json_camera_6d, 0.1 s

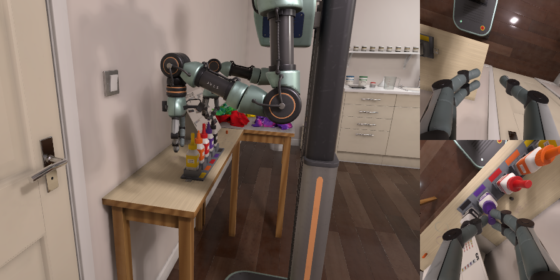R -2 -115 1473, -9 97 22, -80 6 -59, 3, tips 0 -11 145, 12 8 147, -12 9 147. L -100 13 931, -2 96 28, -2 28 -96, 34, tips 0 26 145, 12 -25 146, -12 -25 146. Base. Camera 513, 2 -96 -28
{"right": {"position": [-0.002, -0.115, 1.473], "rotation": [0.591, 0.230, -0.774, -0.802, 0.060, -0.594], "gripper": 0.003, "thumb": [0.000, -0.011, 0.145], "index": [0.012, 0.008, 0.147], "middle": [-0.012, 0.009, 0.147]}, "left": {"position": [-0.100, 0.013, 0.931], "rotation": [1.000, 0.022, -0.016, -0.022, 0.283, -0.959], "gripper": 0.034, "thumb": [0.000, 0.026, 0.145], "index": [0.012, -0.025, 0.146], "middle": [-0.012, -0.025, 0.146]}, "base": [0.000, 0.000, 0.000]}

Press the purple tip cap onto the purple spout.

{"right": {"position": [-0.003, -0.115, 1.473], "rotation": [0.589, 0.229, -0.775, -0.803, 0.059, -0.593], "gripper": 0.000, "thumb": [0.000, -0.005, 0.143], "index": [0.012, 0.004, 0.145], "middle": [-0.012, 0.004, 0.145]}, "left": {"position": [-0.100, 0.013, 0.931], "rotation": [1.000, 0.022, -0.016, -0.022, 0.284, -0.959], "gripper": 0.034, "thumb": [0.000, 0.026, 0.145], "index": [0.012, -0.025, 0.146], "middle": [-0.012, -0.026, 0.146]}, "base": [0.000, 0.000, 0.000]}
